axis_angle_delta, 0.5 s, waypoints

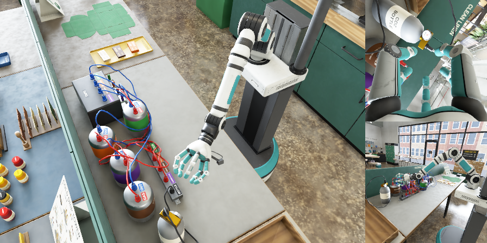R 746 450 296, 80 49 -34, 48 -20 85, 71, tips 0 -44 147, 41 -13 146, 25 35 146, -25 35 147, -41 -13 147. Base. Camera 1008 910 1285, -30 -56 -78, -88 47 0

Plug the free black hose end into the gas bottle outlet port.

position: -11.3 -6.9 1.5; rotation: -0.44 0.88 -0.18 0.2; gripper: 7.4; thumb: 0.0 -0.1 0.0; index: 0.2 -0.1 0.0; middle: 0.1 0.2 0.0; ring: -0.1 0.2 0.0; little: -0.2 0.0 0.0
base: 0.0 0.0 0.0
